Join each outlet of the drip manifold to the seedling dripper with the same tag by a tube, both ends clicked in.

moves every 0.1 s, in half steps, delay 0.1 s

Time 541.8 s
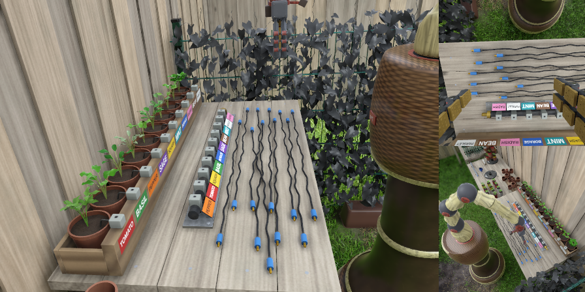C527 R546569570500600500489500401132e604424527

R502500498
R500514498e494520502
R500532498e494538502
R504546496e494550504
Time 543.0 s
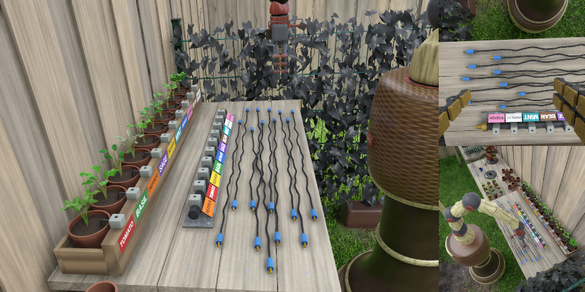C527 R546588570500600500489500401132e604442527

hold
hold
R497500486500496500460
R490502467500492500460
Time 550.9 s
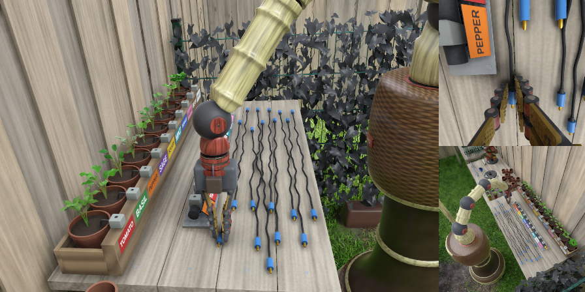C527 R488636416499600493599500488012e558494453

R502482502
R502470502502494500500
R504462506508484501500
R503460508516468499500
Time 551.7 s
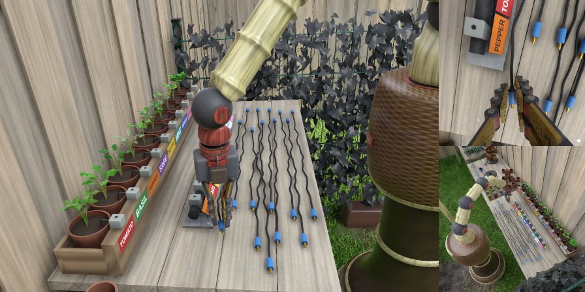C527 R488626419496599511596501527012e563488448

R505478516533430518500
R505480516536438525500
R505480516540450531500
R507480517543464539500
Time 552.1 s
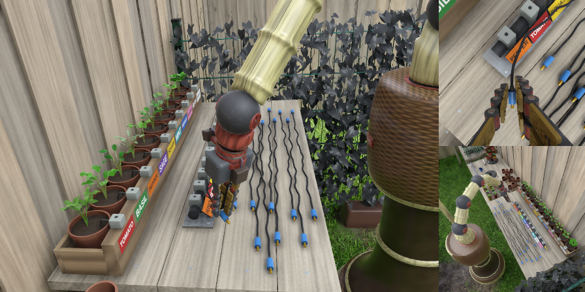C527 R489622422474592528574500567012e571483442

R505480516549478549500
R503478516550486558500
R503476514552490562500
R501476514550492562500
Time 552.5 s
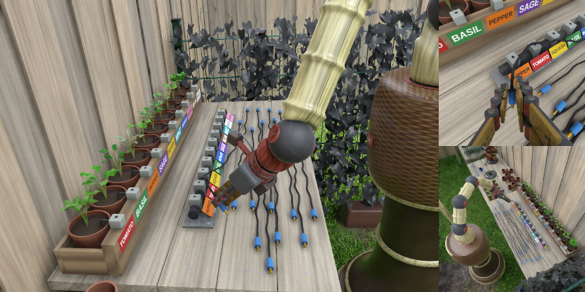C527 R489618425440563549563499578012e579493431

R501478518548494561500
R492480524540494555500
R482486529531494544500
R467492536520496529500
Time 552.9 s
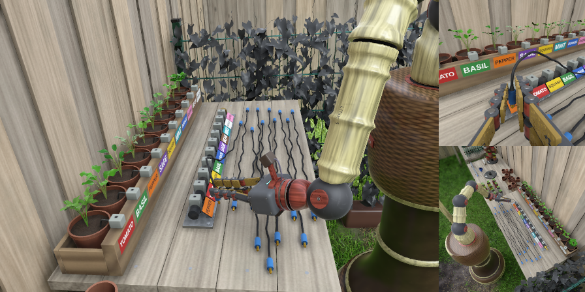C527 R488614428422518559560498580012e579513425

R457500541511498515500
R453502541506500506500
R460502535
R472502526
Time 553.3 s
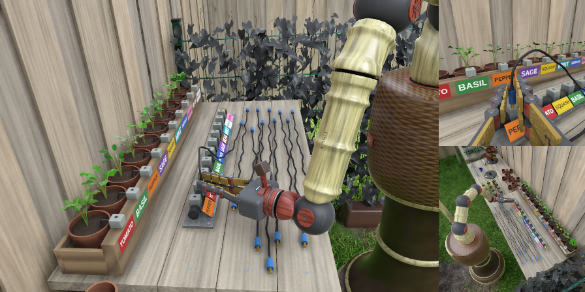C527 R478615436420505560560498580012e573520429

R483498515
R493498508
R500496504
hold
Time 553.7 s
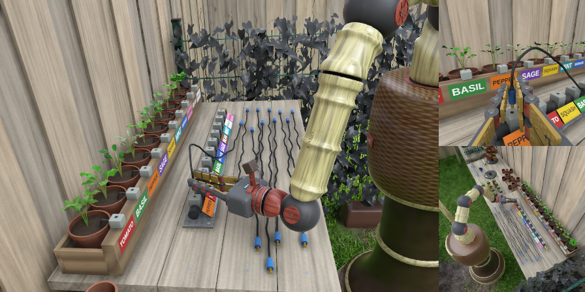C527 R475615439420505560560498580012e571521431

hold
hold
R502502502
R500508504
R500516504498500500500
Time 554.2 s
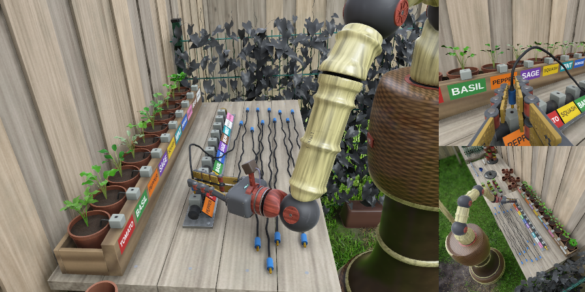C527 R475616439420505560560498580012e571522431

R500518504
R502516502
R504514504500498498500
R504512504
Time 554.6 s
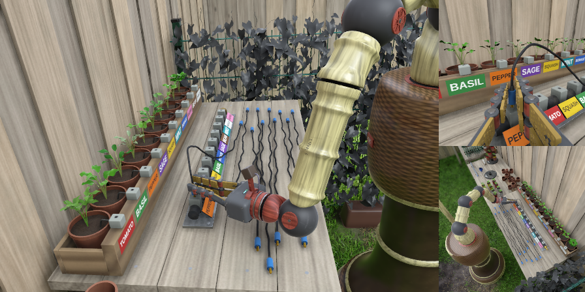C527 R474619439420505559560499580012e570525431

R504508504498500496500
hold
hold
R506512504500500500500
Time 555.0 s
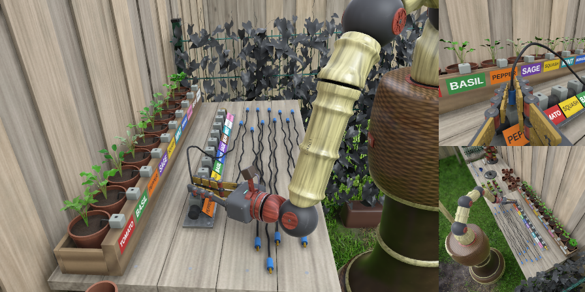C527 R474620439420506560560499580012e570525431

R506516504
R506520504502500500500
R506522504
R506520506500498498500
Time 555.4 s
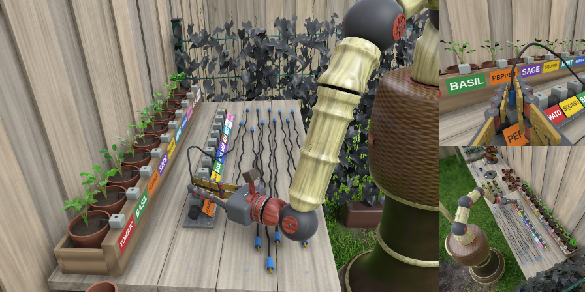C527 R474620439420502560560499580012e570528430

R506518506
hold
hold
hold
R504506504498500498500
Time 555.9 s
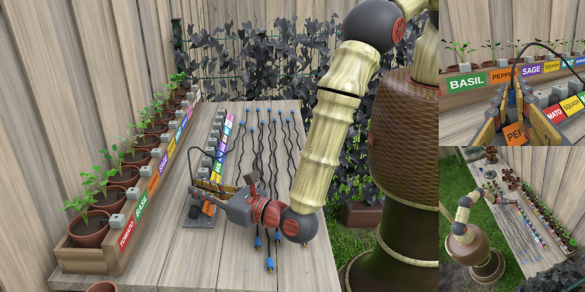C527 R474621439420502559559499580012e570529430

R504500504
R502494502500500500500
R502492502
hold
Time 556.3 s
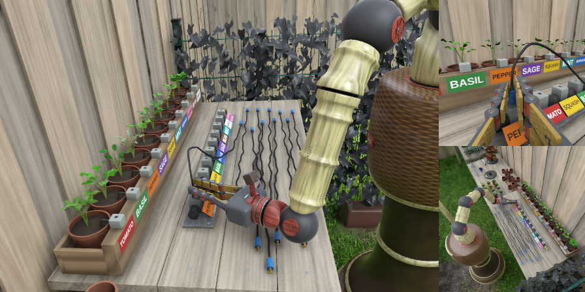C527 R474621439420502560560498580012e570528430

R502494502
hold
hold
R502496502500500502510
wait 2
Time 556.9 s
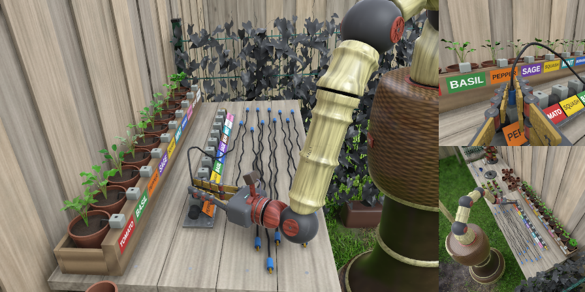C527 R474621439420502560559499580012e570528430

hold
hold
hold
R506494500
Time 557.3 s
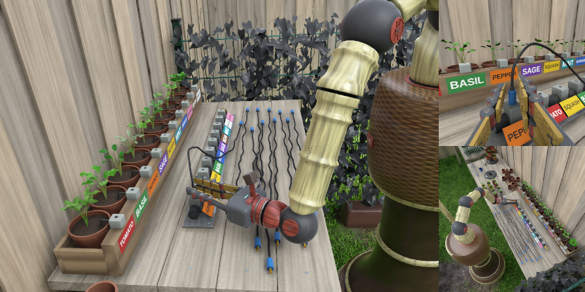C527 R474621439420502560559499580022e570528430

R512490497
R523482488
R536470478
R546458479496506496500
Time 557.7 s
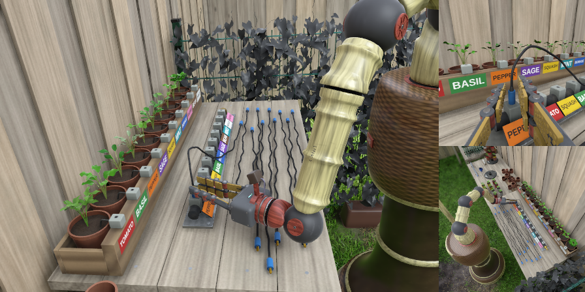C527 R478618436420502559559499581022e573525428

R551450493489516487500
R547452523479532479500
R536462555470548472500
R527474582458560467500
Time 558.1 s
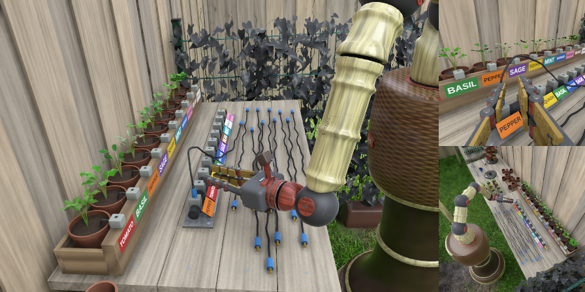C527 R488610440434521573574500567022e576508428

R522480596448568466500
R521480604442570470500
R521480602437572478500
R521478602435572486500
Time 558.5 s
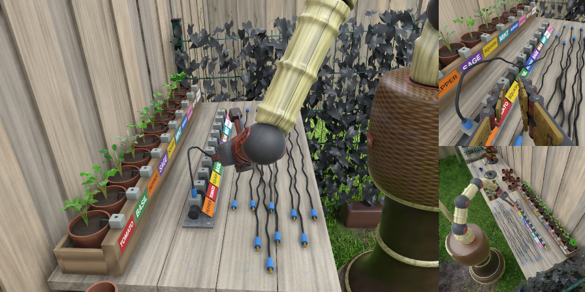C527 R492607460480561577597500525022e569489445

R519478600434572494500
R517480601438574504500
R517484605445578510500
R519492610457582513500
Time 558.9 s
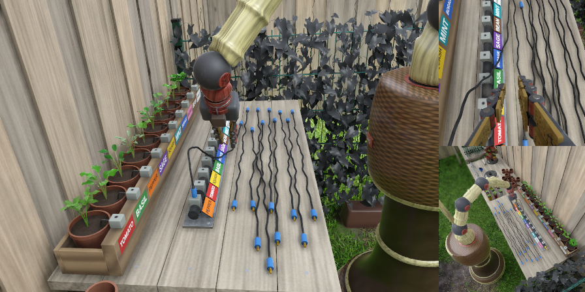C527 R496604481512589544596501472022e565474471

R518500614469586514500
R518506617481590513500
R518508619487594511500
R518510621491594511500
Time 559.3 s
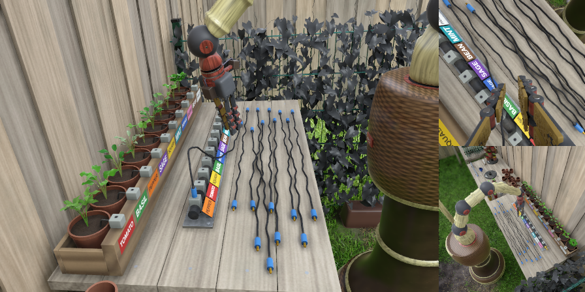C527 R499605505522596517559500419022e565471494

R518510621495594512500
R520510622497594514500
R520510620499594514500
R518512621503592514500
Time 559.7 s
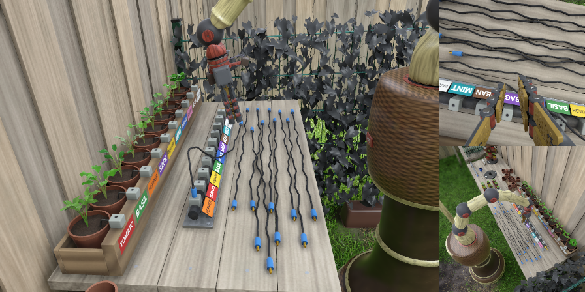C527 R502608530518598499494500400022e568471513

R518512621505592512500
R516514617507592513500
R516518611509594511500
R517522603511594509500
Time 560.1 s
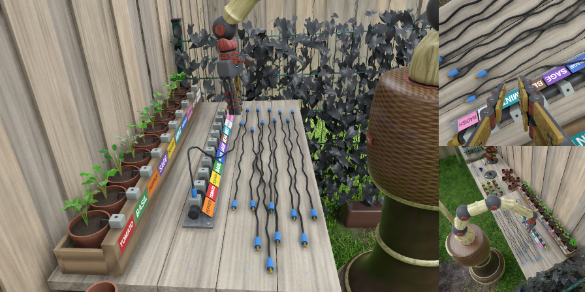C527 R505612555506600494432500427022e572472528

R516528595513592509500
R512532587516590507500
R511536579516588503500
R509534567514578501500
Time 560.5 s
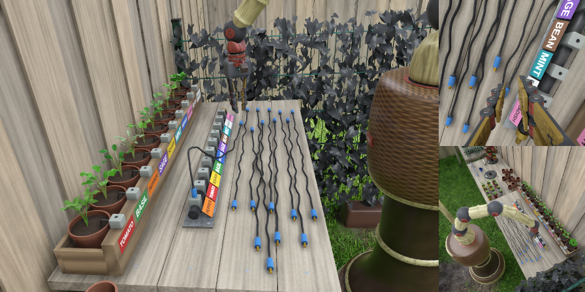C527 R508619575500600501401500485022e574477537

R509532551512562501500
R506524534508542501500
R503514516506522500500
R502506504
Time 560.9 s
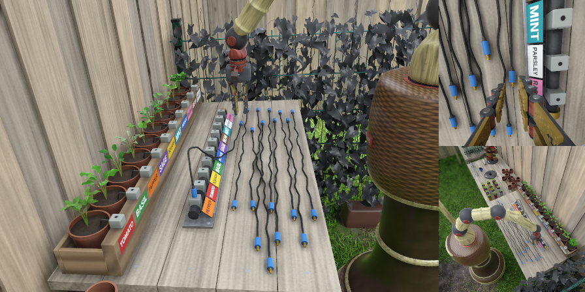C527 R510625584502600506402501519022e572482541

hold
R502496496500500500500
hold
hold
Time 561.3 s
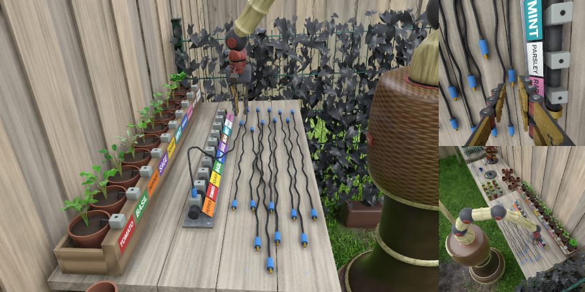C527 R510626584502600506402500520022e572482541

R499506490502496500497
R497518480502494500500
R496530472500494500500
R496532474500494500500
